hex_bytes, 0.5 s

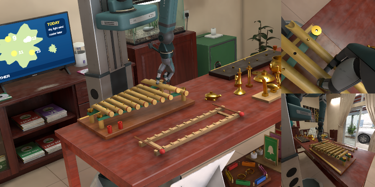R 34 658 1834, -51 79 -33, 62 61 49, 9, tips 17 30 124, 16 63 125, 7 45 63. Base. Camera 1551, -4 36 93, 100 10 0

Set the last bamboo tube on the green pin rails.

7FB7CC77F800800800D097F279C8017FE86A8038007F2841800800800
